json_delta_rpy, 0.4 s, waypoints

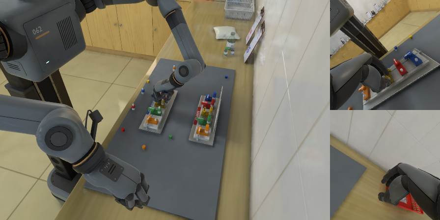R 611 -352 251, 1 1 -100, 100 3 1, 28, tips 17 24 123, 25 68 125, 6 69 124, -13 40 67. L 466 169 75, 0 0 -100, 99 12 0, 12, tips 18 -34 123, 25 -61 124, 6 -63 124, -14 -43 56. Base. Camera 786 -546 755, -29 66 -69, 92 40 0

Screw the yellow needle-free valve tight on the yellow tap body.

{"right": {"position": {"x": -0.2, "y": 0.0, "z": 0.1}, "thumb": {"thumb_x": -0.1, "thumb_y": 0.0, "thumb_z": 0.0}, "index": {"index_x": -0.1, "index_y": 0.1, "index_z": 0.0}, "middle": {"middle_x": 0.0, "middle_y": 0.1, "middle_z": 0.0}, "ring": {"ring_x": -0.2, "ring_y": -0.4, "ring_z": -0.2}}, "left": {"position": {"x": -1.1, "y": 0.1, "z": 5.5}, "rotation": {"roll": 0.0, "pitch": 0.0, "yaw": 10.6}, "grip": 0.24, "thumb": {"thumb_x": -0.3, "thumb_y": 6.6, "thumb_z": 0.0}, "index": {"index_x": 0.2, "index_y": -4.8, "index_z": 1.0}, "middle": {"middle_x": 0.0, "middle_y": -3.0, "middle_z": 1.0}, "ring": {"ring_x": 0.2, "ring_y": 2.5, "ring_z": 9.4}}}
